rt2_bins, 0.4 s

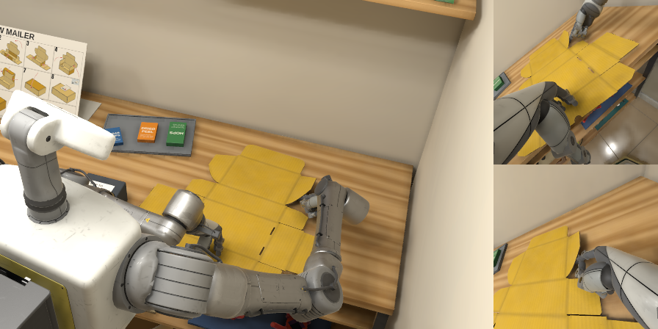R 747 -214 831, -21 81 -55, 90 -7 -44, 0, tips 27 86 101, 32 116 132, 5 44 69, -11 41 63. L 451 -90 843, -25 -8 -97, -97 1 25, 96, tips 10 3 133, 25 -102 136, 9 -118 136, -11 -106 131. Base. Camera -461 -587 2111, 68 30 -67, 45 -89 6

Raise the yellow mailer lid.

0 128 128 128 128 128 128 255 128 128 128 128 128 128 128 128 128 128 128 128 163 155 119 128 128 128 30 128 128 128 128 125 127 126 141 128 128 128 128 128 128 128
